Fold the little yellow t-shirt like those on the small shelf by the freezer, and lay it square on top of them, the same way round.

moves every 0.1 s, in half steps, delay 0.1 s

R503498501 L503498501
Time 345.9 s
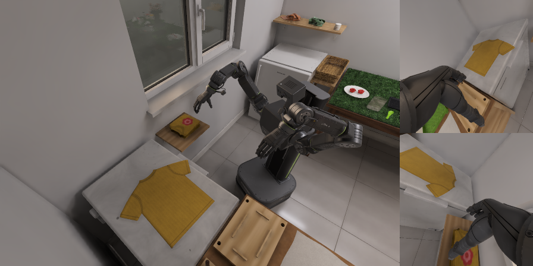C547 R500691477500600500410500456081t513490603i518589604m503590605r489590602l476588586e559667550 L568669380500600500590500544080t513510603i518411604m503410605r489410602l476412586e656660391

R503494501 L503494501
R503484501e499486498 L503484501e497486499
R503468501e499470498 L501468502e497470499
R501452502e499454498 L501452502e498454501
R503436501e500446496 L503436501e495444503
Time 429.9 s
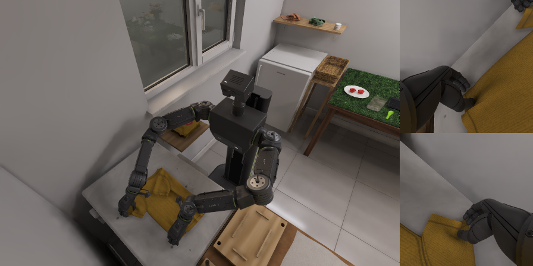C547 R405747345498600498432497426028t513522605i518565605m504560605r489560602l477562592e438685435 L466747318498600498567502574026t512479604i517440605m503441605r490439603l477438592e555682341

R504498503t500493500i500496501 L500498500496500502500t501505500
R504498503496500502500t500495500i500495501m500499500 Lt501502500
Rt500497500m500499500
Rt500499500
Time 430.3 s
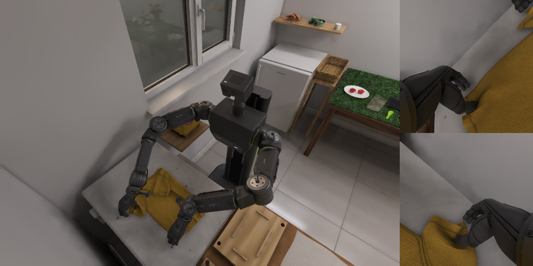C547 R405747345497600497432496426036t513514604i517562605m504562605r489562602l477563591e438685436 L465747318498600497567504574032t513484604i517440605m504439605r490438602l477437592e555682341

R504498503t500501500
Rt500502500 Lt500499500
Rt500502500
Rt500503500
hold
R501500502502500499500t500503500 L501498502502500499500
R501500502505500497500 L501500502505500497500t500499500
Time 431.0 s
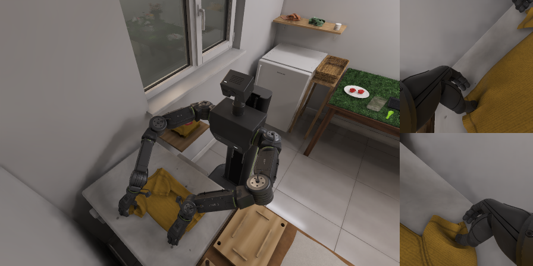C547 R406747345497600497432496427033t513516604i517561605m504561605r489562602l477563591e438684436 L465747318498600497567504574031t513483604i517440605m504439605r490438602l477437592e555682341

R501500502508500494500 L500500500508500494500
R501500502510500490500 L500502500511500492500
R503502501509500491500t500502500i500499500r500496500l500496500 L500502500510500493500t500499500r500504500l500504500
R503500501506500494500t500506499i500496499m500498499r500494500l500494500 L500500500506500494500t500494499i500503499m500501500r500506500l500506500
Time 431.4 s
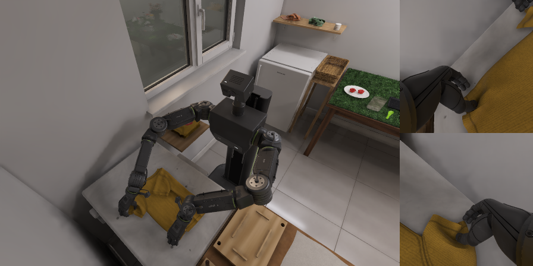C547 R405747346500600500432500426031t513518604i517561605m504561605r489562602l477563591e439685435 L465747318500600500567499574031t513483604i517440605m504439605r490438602l477437592e554682341

R503500501t501510498i500494499m500497499 L500498500t500496500i500503500m500504500r500503500l500503500
R500498500t501511498i500494499m500496499r500497500 L499498498i500501500m500500501r500502500l500502500
Ri500496499r500498500l500498500 Lt499501501m500501501r500501500l500501500
R500498500t500506499i500496500m500497500r500497500l500498500 L499500498r500503500l500502500
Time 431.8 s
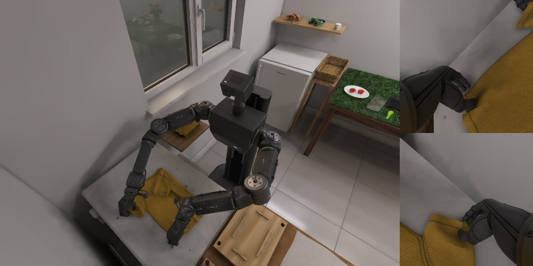C547 R405748345503600503432504427018t513526603i517556604m504559604r489556602l477557591e440686433 L465747317503600503567496574025t513479604i517442605m504441605r490443602l477441592e553683342

R500498500i500497500m500497500r500497500l500497500 L499500498t500496499i500502500m500502499r500503500l500503500
R500498500t500503499i500497500m500497500r500497500l500497500 Lt501490498i500506500m500503499r500503500l500503500
R500498500t500503499i500497499m500497500r500497500l500497500 L499498498t501490497i500506499m500503499
R499498498m500497500l500497500 L499498498t501491498i500505499m500503500l500502500
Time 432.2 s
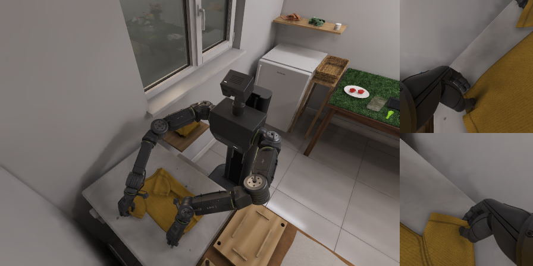C547 R405748345503600503432504426009t514532602i517552604m504555604r489553602l476554591e440687433 L464748317503600503567496574020t513476604i517443605m504442605r490446602l477444592e552683342

Rt500503500i500498500r500498500 L499498498t500493499i500504499m500503500r500502500l500502500
R500498500i500498500m500498500 L499498498t500496499
R500498500t500503500i500498500r500498500l501499500 L499498498t500497499i500503499m500503499r500503500l500502500
R500498500i500497500m500498500r500498500l501498500 L499498498t500497499m500503499r500503500l500503500
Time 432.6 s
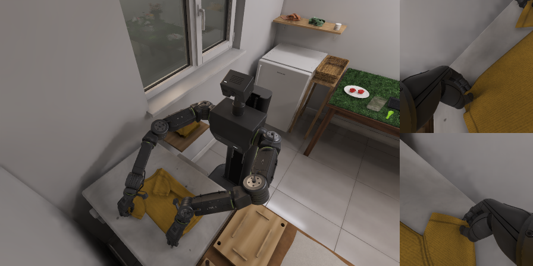C547 R405748345503600503432504427004t514534602i517550604m504552604r489550602l476551591e440687432 L464748316503600503567496574006t514467602i517449604m504446605r490448602l476447592e552683342

R500498500t500504499m500498500r500497500 L499500498i500502500
R500498500i500496500m500497500l500498500 L499500498
R500498500t500504499i500496499r500498500l500498500 Li500502500m500501500
Rt500505499r500498500l500498500 L500498500t500498500r500501500l501501500
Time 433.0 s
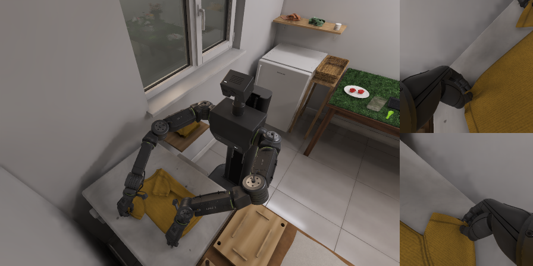C547 R404748344503600503432504426002t513535602i517549605m504550605r489547602l477549591e441688432 L463748316503600503567496574003t514465601i517451604m504448604r490451602l476449592e551684342

Ri500496498m500498499l500498500 Lm500502500
Rt500506498i500495498m500497499r500498500l500498500 Lt500497499i500502499r500501500l500501500
Li500503499r500501500l500501500
Lt500497499r500501500l500501500
hold
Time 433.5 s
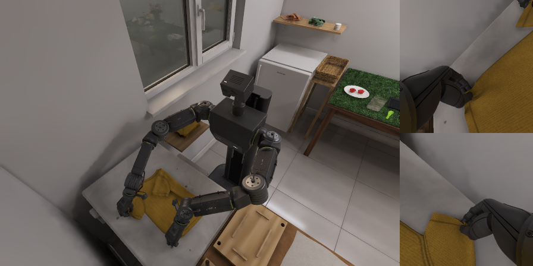C547 R404747344503600503432504426001t513535603i518548604m504548604r489544602l477546591e441688431 L463748315503600503567496574001t513465602i517451604m504450604r490453602l477451592e551684342

hold
R506482508 L504492503498500501500m500502500
R511464512498500501500 L506484506
R514448518496500502500 L506480508497500504500r500501500
R518444522 L508478511496500505500t500496499l500501500
R520444525497500504500 L511478512494500506500
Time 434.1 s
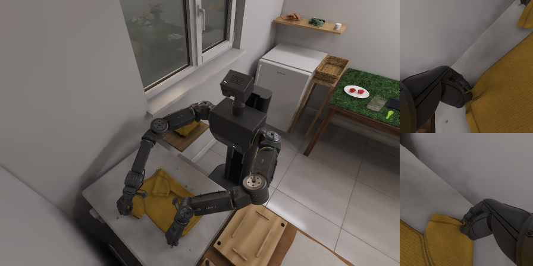C547 R405744345502600502432503426001t513535603i518548604m504548604r489544602l477546591e440685434 L464746316502600502567497574001t513465602i517451604m504450605r490453602l477451592e552683342

R524446528496500505500 L511478512494500506500i500504500e514482497
R528448531496498505500 L512478514494500506500e514482497
R530450536494498506500 L515480515492500506500m500502499r500501500l500501500e514480497
R534454539494500506500 L516480517493500508500t500495498i500505498m500503499
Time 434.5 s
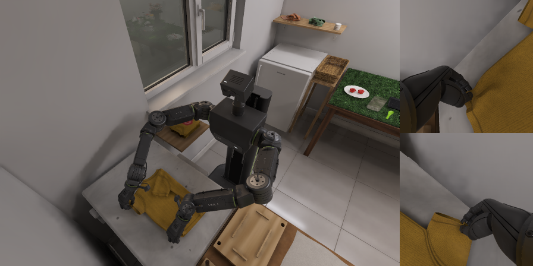C547 R408735349500600500432500426001t513535603i518548604m504548604r489544602l477546591e437677440 L465743317499600499567501574001t513465602i517452605m504450605r490454602l477452592e555680341

R535458540494500506500i499495499e489460547 L517482518491500509500r500502500l500501500
R536462542494500506500e490462546 L517486518491500509500r500501500
R537466544494500506500e491466548 L517486518490500507500
R538470546492498506500t501506498i500494498r500499500l500499500e491470548 L517488518490500507500
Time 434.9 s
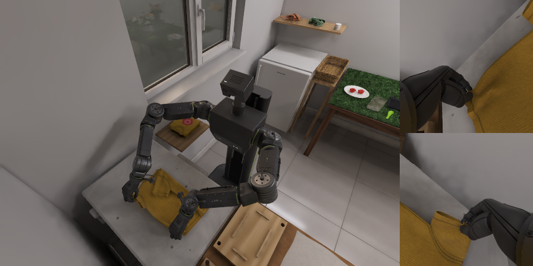C547 R413728355496600496433495426001t513535603i517548605m504548604r489544602l477546591e434671448 L467740320495600495567508574001t513465602i518452605m503451605r490455602l477453592e559677340

R541476548492498506500 L519490519489500508500
R541480548492498506500 L520490521490500510500
R542486550492500506500 L518492522490500510500
R542492550492500506500 L518494522490498510500
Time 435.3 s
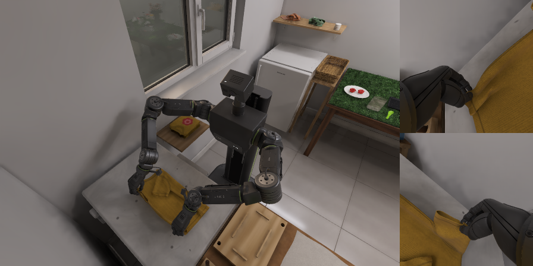C547 R419724361492599492434489426001t513535603i518548605m504548604r489544602l477545591e433666457 L469738322490599489567515573001t513465602i518452605m503451605r490455602l477453592e562676339

R542496550492500506500 L518498522490498510500
R542502550492500506500 L518500522490498510500
R541506548492500506500 L520502521490500510500
R541512548492500506500 L518502520489500508500e512504496
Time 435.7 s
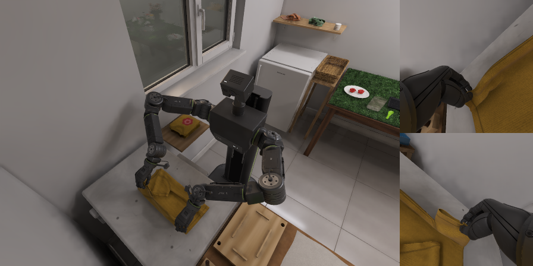C547 R425724369488598487434483427000t513535603i518548605m504548604r489543602l477545591e432665464 L472738325485597483565523573000t514465602i518452605m503451604r490455602l477453592e566676338

R541516546494498506500 L518504520489500508500e510504497
R540520545494498506500 L517506518489500508500e510504497
R536526542494498506500 L517506518490500510500
R535530540494500506500 L516508517491500509500
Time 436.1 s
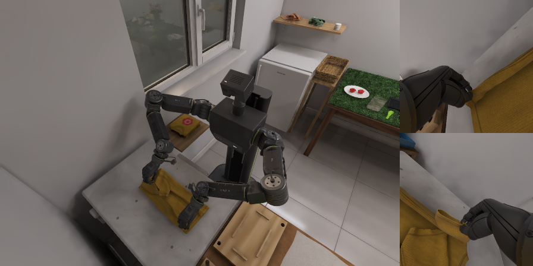C547 R432726376485597483435477427000t513535603i518548605m504548604r489543602l477545591e430667470 L474739328480595477564530571000t514465602i518452605m503451604r490455602l477453592e568677338

R533534537494500506500 L516508517491500509500
R529536534496500505500 L513510516492500506500
R529540532496500505500 L512512514492500506500
R525542530496500505500 L511514512494500506500
